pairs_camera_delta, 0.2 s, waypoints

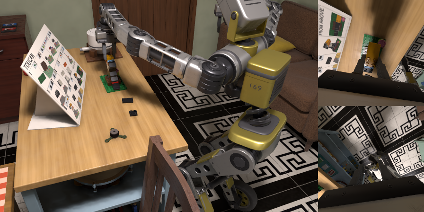R 327 -385 1403, -2 82 57, 100 0 4, 42. L -233 -233 1306, -5 87 50, 92 -15 36, 31. Base. Camera 1509, 2 -82 -57

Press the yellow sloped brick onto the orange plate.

R: position x=+0 y=+0 z=+0 | L: position x=+0 y=+9 z=+2 rotation rx=+4.4 ry=+1.0 rz=-1.2 grip=-12 | base forward=+0 left=+0 turn_left=+0.0
